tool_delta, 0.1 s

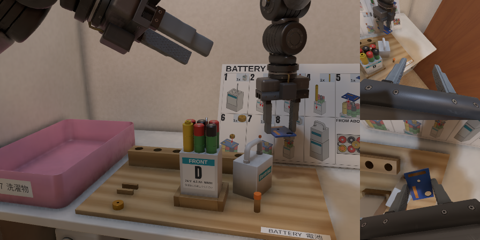R 234 237 742, 1 100 0, 100 -1 9, 50. L 14 29 448, 84 50 22, 37 -22 -90, 60. Camera 1178, -1 27 96, 100 4 0

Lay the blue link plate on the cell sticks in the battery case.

R491479447501499534490 L500500500
